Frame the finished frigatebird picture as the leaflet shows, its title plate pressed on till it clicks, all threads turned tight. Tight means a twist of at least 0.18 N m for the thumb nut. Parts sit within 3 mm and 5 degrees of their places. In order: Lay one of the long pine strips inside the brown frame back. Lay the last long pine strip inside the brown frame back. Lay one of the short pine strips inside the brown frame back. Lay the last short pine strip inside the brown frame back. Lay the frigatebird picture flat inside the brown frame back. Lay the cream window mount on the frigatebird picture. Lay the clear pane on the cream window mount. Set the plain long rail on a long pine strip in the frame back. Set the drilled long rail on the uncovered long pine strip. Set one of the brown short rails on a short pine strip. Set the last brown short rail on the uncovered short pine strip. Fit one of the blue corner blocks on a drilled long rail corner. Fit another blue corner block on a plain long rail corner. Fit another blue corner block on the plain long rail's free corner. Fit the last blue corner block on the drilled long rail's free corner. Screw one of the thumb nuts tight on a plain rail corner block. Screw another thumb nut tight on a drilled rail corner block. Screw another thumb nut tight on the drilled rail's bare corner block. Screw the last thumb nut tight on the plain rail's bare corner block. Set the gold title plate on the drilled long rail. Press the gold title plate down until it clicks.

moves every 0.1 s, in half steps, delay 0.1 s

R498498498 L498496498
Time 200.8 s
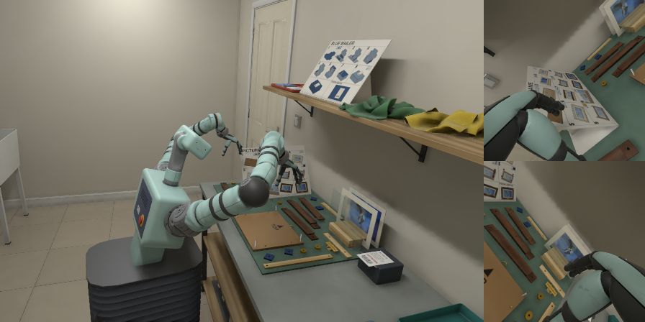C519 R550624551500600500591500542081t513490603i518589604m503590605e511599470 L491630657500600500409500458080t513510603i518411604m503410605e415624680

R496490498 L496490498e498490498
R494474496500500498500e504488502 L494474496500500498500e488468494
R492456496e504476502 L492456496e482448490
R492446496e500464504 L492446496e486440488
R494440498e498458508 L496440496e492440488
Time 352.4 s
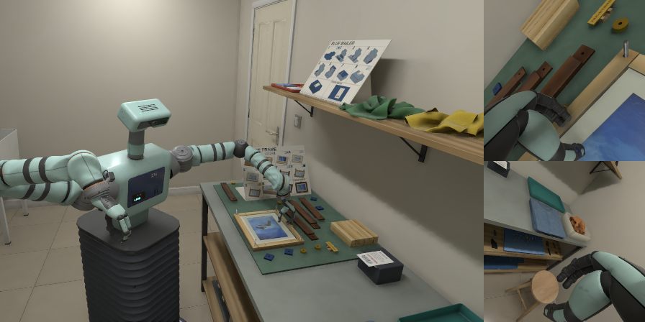C519 R421620436500600500586500448033t513517605i520562605m506562605e328590452 L557689588467594490410466472033t513483604i520439604m505436604e501617638

L498498502m500505501
Li500501501m501505501
Li500501500
Li500502500
L496500500i501502500m500502500
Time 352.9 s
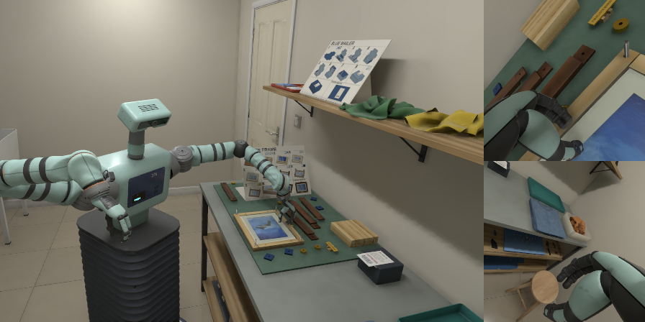C519 R421620436500600500586500448033t513517605i520562605m506562605e328590452 L557689588467594490410466472027t513480604i520440605m506441605e501617638

L492500500
L490496498m500501500
L492488500i500500501
L496476500
L498464500e496480502
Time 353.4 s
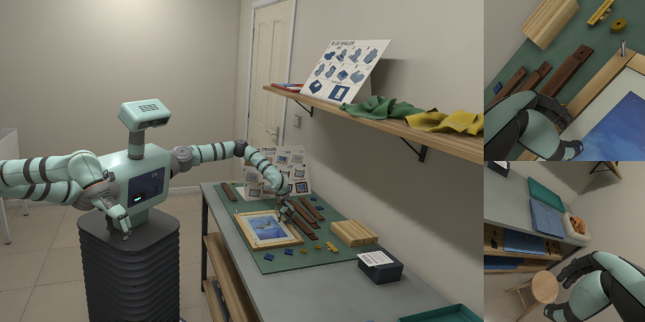C519 R421620436500600500586500448033t513517605i520562605m506562605e328590452 L556687587467594490410466472026t513480604i520442606m506442605e500615639

L498464500m500499500
L498480502
L500492502
hold
hold
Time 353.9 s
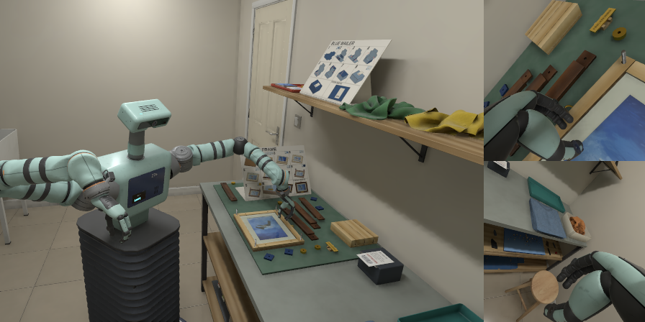C519 R421620436500600500586500448033t513517605i520562605m506562605e328591452 L556683587467594490410466472026t513480604i520442606m506441605e500613639

L504472504500500496500t500505500i500494499m500495500
L514452512502500492500t500510500i500490499m500490500
L534466526506498482500i500490500
L555492541508496474500i500494500
L567510549510496470500
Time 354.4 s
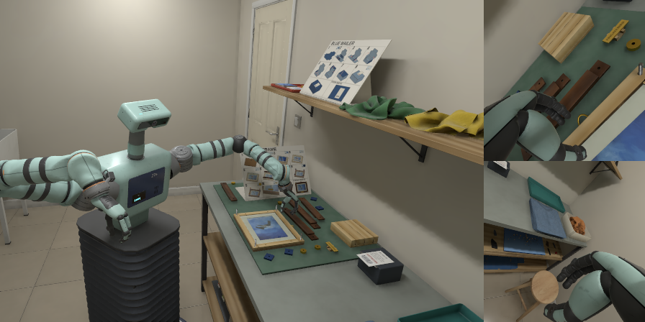C519 R421620436500600500586500448033t513517605i520562605m506562605e328591452 L564677593479598493407478469044t513489604i520432605m506432605e499611640

L567516549510496468500
L553514539508496472500
L538510527506496480500
L518504514504498488500
hold
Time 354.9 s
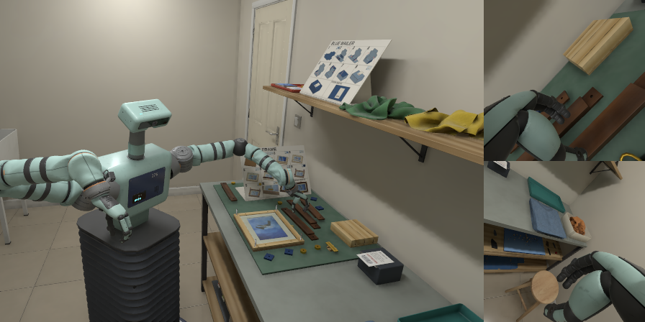C519 R421620436500600500586500448033t513517605i520562605m506562605e328591452 L578681602499600500406499466046t513490604i520431605m506431605e500615640

L498496502
hold
L498500500
L498520500
L498542500
L498550500
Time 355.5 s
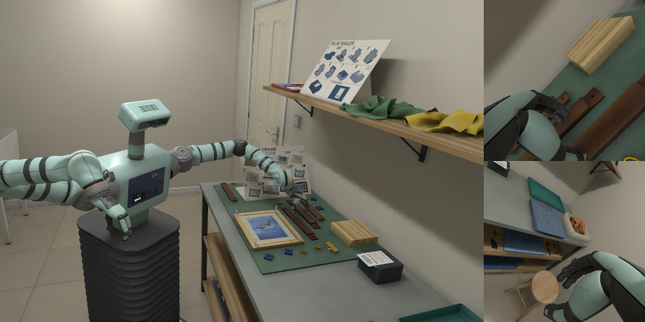C519 R421620436500600500586500448033t513517605i520562605m506562605e328591452 L578684602500600500406500465046t513490604i520431605m506431605e500617639

L498548500
L498542502
L498534500
L498518500
hold
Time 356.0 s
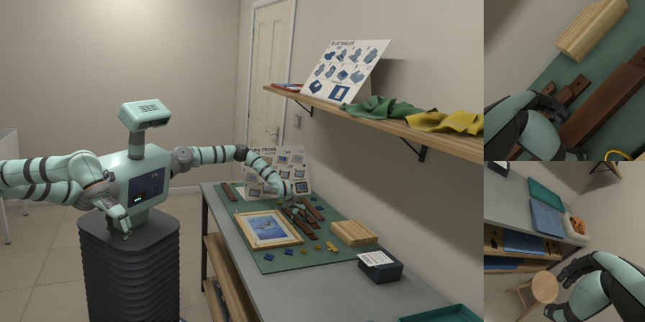C519 R421620436500600500586500448033t513517605i520562605m506562605e328591452 L578696602500600500406500465045t513490604i520432605m506432605e502622637

hold
hold
L498502500t500497500i500503500m500502500
L498500500t500494500i500505500m500505500
hold
Li500505500
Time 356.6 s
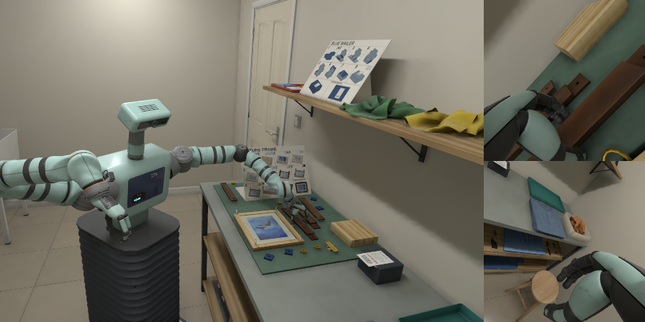C519 R421620436500600500586500448033t513517605i520562605m506562605e328591451 L578696602500600500406500465041t513488604i520434605m505433605e502622637

Lt500496500i500505500m500504500
L498500502t500496500m500504500
Li500505500m500504500
Lt500496500i500505500m500504500
Lt500501500i500505500m500499500
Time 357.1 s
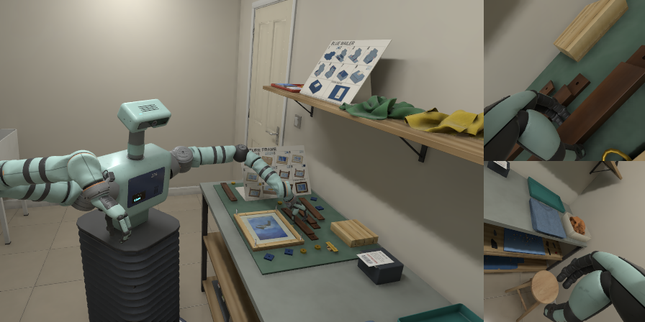C519 R421620436500600500586500448033t513517605i520562605m506562605e328591452 L578696602500600500406500465034t513486604i521439606m505439605e502622637

Lt500496500i499502500m500501500
Lt501487498i499505499m500505499
Lt501479495i499509498m500510497
Lt502478494i499511497
Lt502478494i499512497m499511496
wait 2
L498472500e498480500
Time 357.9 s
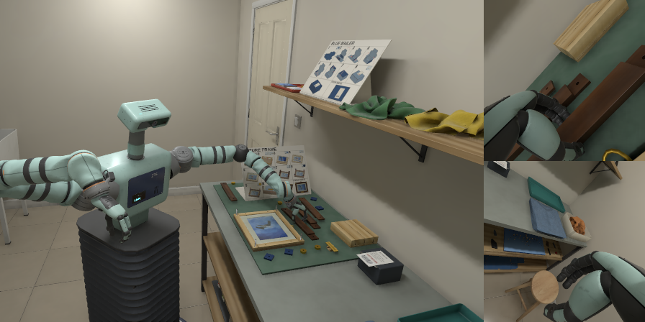C519 R421620436500600500586500448033t513517605i520562605m506562605e328591452 L578696602500600500406500465030t513483604i520440605m505440605e502622637

L496442500
L490416496
L476408486500502500500
L453430465500504500500
L433464451500506500500
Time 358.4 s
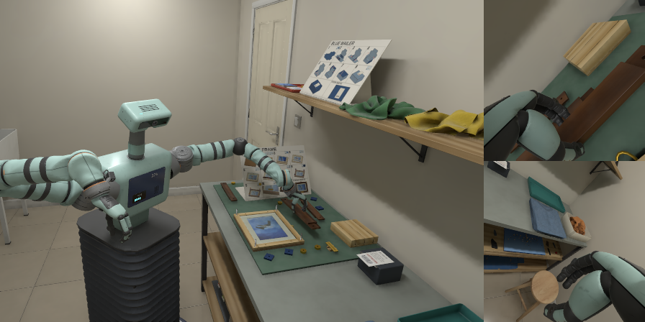C519 R421620436500600500586500448033t513517605i520562605m506562605e328590452 L573678598500600500406500467030t513483604i520440605m505440605e499613641

L437486453500506500500
L451496463
L472498480500502502500
hold
hold
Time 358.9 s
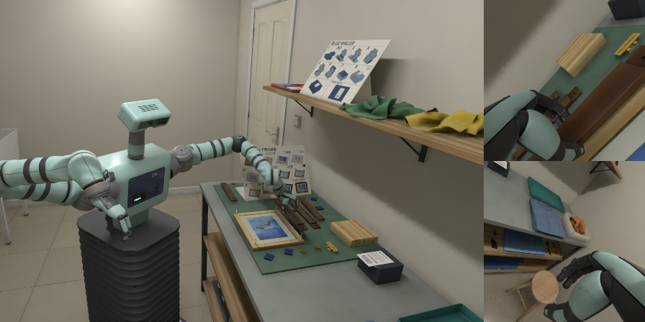C519 R421620436500600500586500448033t513517605i520562605m506562605e328590452 L562677590500600500405500470030t513483604i520440605m505440605e498611642

hold
L498514500
L498530498498500498500
L498522500
hold
hold
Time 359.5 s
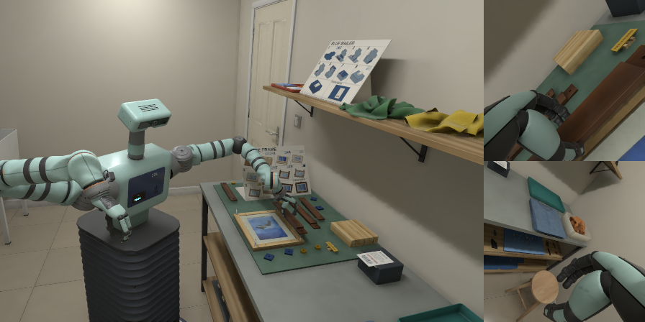C519 R421620436500600500586500448033t513517605i520562605m506562605e328590452 L562681590501600499405500470030t513483604i520440605m505440605e498613642

hold
L498496500
hold
L498498500502502500500
L498498500
L498500500
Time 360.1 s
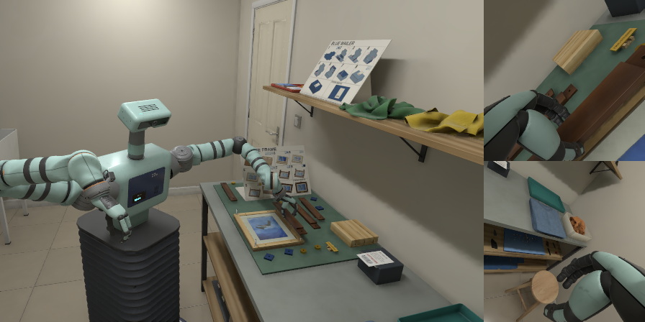C519 R421620436500600500586500448033t513517605i520562605m506562605e328590452 L562682590501600500404501471030t513483604i520440605m505440605e499613641

L498500500
L498500502
L500500502
L502500502
L504498502
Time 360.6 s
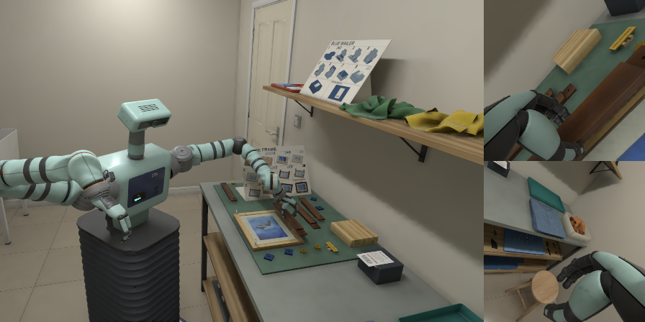C519 R421620436500600500586500448033t513517605i520562605m506562605e328590452 L563683590501600500404501471030t513483604i520440605m505440605e499614641

L500498500
L494498498
L490498500
L490498502
L496498502t501478494i498512497m500510497
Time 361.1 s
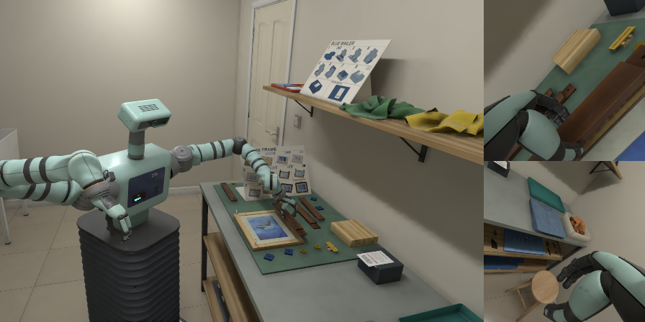C519 R421620436500600500586500448033t513517605i520562605m506562605e328590452 L562683590501600500404501471030t513483604i520440605m505440605e499614641

L500498502
L502498502
L502498502
L500500500
L498500500
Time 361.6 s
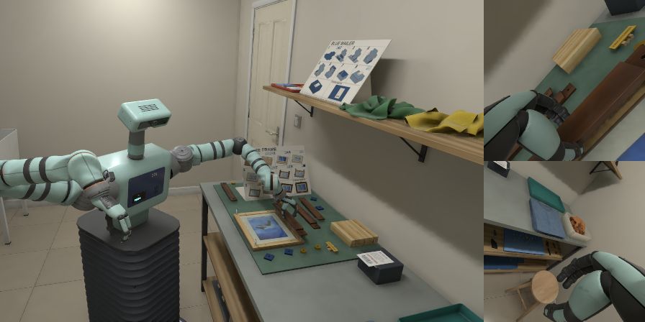C519 R421620436500600500586500448033t513517605i520562605m506562605e328590452 L563683590501600500404501471030t513483604i520440605m505440605e499614641

L496498500
hold
hold
hold
L500508502
L500522502
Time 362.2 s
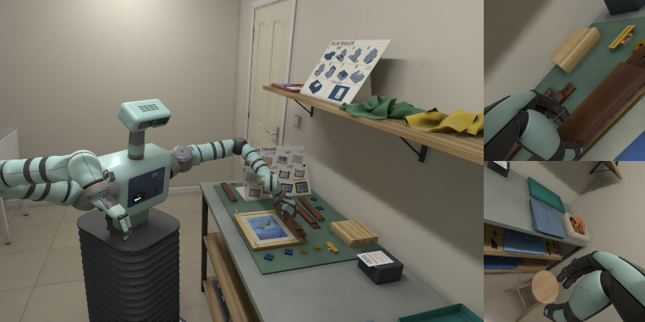C519 R421620436500600500586500448033t513517605i520562605m506562605e328590452 L562684590501600500404501471030t513483604i520440605m505440605e499614641

L500528500
L498528500t500483496i499509498m500508498
L498518502t500494499i500503499m500503499
Lt500501500i500499500m500499500
Lt500501500i500498500
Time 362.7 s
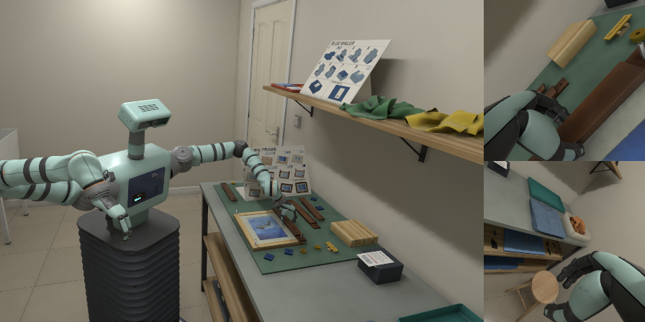C519 R421620436500600500586500448033t513517605i520562605m506562605e328590452 L563690590501600500404501471033t513485604i520439605m505439605e500617640

Lt500501500i500498500m500498500
Lt500502500i500498500m500498500
Lt500505500i500495500m500494500
Lt500506500m500495500
hold
hold
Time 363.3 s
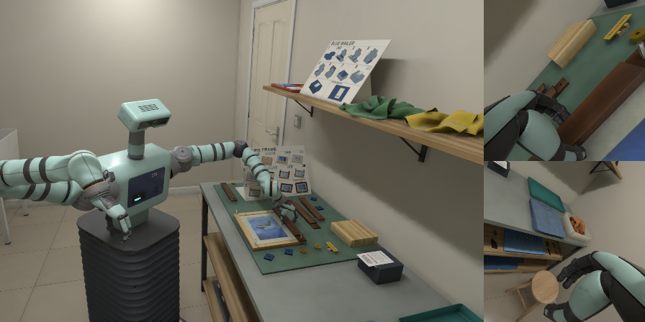C519 R421620436500600500586500448033t513517605i520562605m506562605e328590452 L563691590501600500404501471043t513489604i520433605m506433605e500617640

hold
hold
L498470502e500486498
L500444504i500499500m500499500e494470506
L512430522t500499500
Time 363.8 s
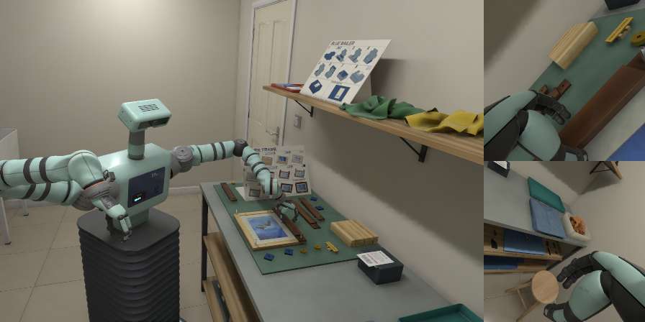C519 R421620436500600500586500448033t513517605i520562605m506562605e328591452 L563685590501600500404501471046t513491604i520433605m506432605e499614641

L527436544500498500500
L541462565i500499500
L549490579
L553506585
L555508585
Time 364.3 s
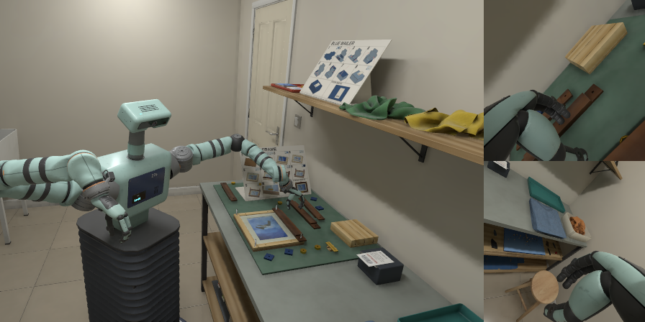C519 R421620436500600500586500448033t513517605i520562605m506562605e328591452 L574678607500600500405500470046t513490604i520432605m506432605e496612646

L553508583
L549506579500500500500
L539504565
L527504546
L514502524
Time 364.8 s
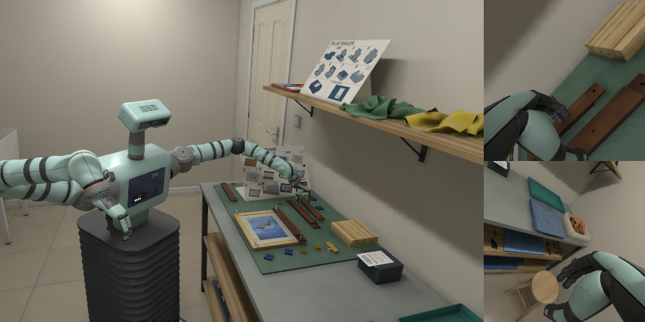C519 R421620436500600500586500448033t513517605i520562605m506562605e328591452 L587680626500600500405499470046t513490604i520432605m506432605e497616645

hold
hold
hold
hold
hold
L498496500
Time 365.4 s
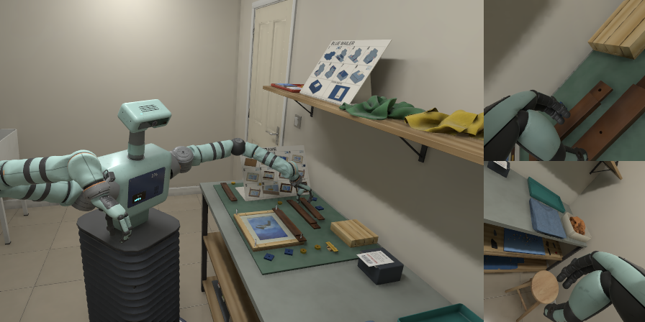C519 R421620436500600500586500448033t513517605i520562605m506562605e328591452 L587680627500600500405500470046t513490604i520432605m506432605e497616645

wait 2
L496520500
L496542500500498500500
L498550500
L500548500
L498542502e510518484
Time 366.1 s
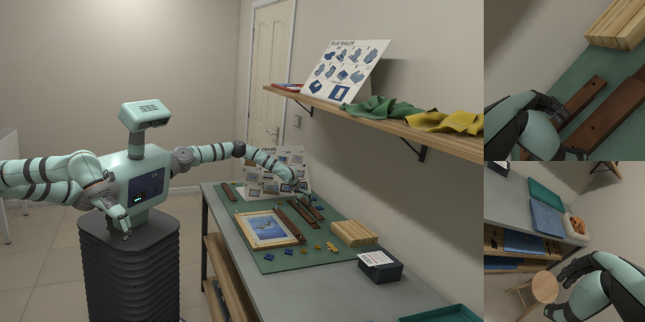C519 R421620436500600500586500448033t513517605i520562605m506562605e328591452 L587689627500600500405500469046t513490604i520432605m506432605e498621643

L496534500
L496516500
L498504500
hold
hold
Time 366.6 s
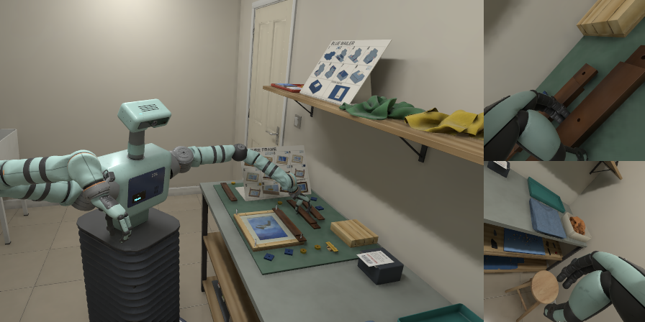C519 R421620436500600500586500448033t513517605i520562605m506562605e328591452 L587696627500600500405500469046t513490604i520432605m506432605e499623641

Lt500497500i500503500m500502500
Lt500495500i500505500m500505500
hold
Lt500495500i500505500m500505500
Lt500495500i500505500m500505500
Li500505500m500504500
